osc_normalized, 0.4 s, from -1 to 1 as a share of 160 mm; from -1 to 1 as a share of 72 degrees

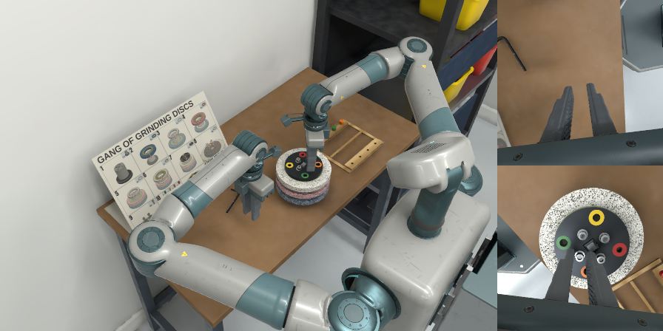R 479 -230 132, 0 0 -100, 64 -77 0, 20. L 493 39 147, 0 0 -100, -100 7 0, 22. Base. Camera -75 694 1275, 45 -51 -73, -77 -64 -2

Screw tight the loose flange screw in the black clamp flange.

[0.000, -0.002, 0.000, 0.001, 0.000, 0.096, 0.69, 0.000, 0.000, 0.000, 0.000, 0.000, 0.000, 0.66, 0.000, 0.000, 0.000]
